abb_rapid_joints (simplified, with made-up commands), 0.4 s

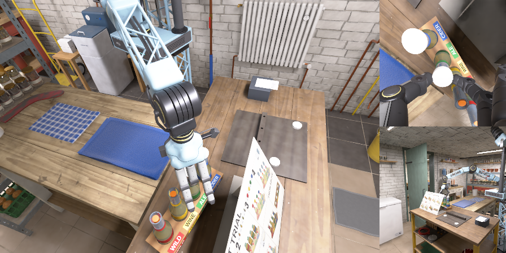R joints -48 60 23 56 -22 68 9, 523 753 205, 0 -1 -100, 50 87 -1, 34, tips 0 -30 175, 30 111 168, 0 27 177, -30 111 168. Torso joints 647. Base. Camera 743 1008 776, -47 -48 -74, -65 76 -8
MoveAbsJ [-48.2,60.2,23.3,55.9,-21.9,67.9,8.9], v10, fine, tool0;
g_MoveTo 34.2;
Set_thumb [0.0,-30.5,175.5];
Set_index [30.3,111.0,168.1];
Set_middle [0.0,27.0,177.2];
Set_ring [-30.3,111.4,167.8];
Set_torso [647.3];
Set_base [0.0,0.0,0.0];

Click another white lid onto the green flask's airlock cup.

MoveAbsJ [-48.2,60.6,23.1,56.0,-22.0,67.5,8.9], v20, fine, tool0;
g_MoveTo 18.3;
Set_thumb [0.0,0.2,163.1];
Set_index [30.3,109.0,169.2];
Set_middle [0.0,-16.2,156.0];
Set_ring [-30.3,108.7,168.8];
Set_base [0.0,-0.2,0.0];
